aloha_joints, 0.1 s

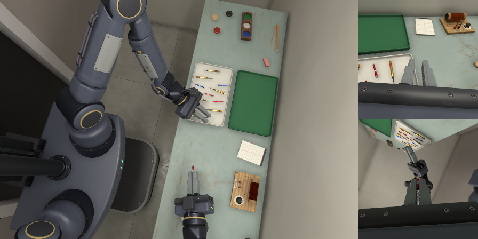R joints 6 51 20 98 47 51 -157, 442 76 193, -19 92 -35, -82 -34 -46, 4. L joints 53 35 17 130 130 34 -12, 453 303 88, 79 -25 -56, -27 -96 6, 14. Torso joints 539. Camera 395 73 982, -5 22 -98, 98 21 0
[0.930, 0.606, 0.291, 2.264, 2.263, 0.593, -0.211, 0.13, 0.106, 0.897, 0.349, 1.702, 0.816, 0.885, -2.737, 0.04, 0.539]

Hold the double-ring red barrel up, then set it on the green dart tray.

[0.833, 0.629, 0.197, 2.260, 2.526, 0.641, -0.331, 0.13, 0.107, 0.898, 0.350, 1.703, 0.817, 0.883, -2.741, 0.00, 0.539]
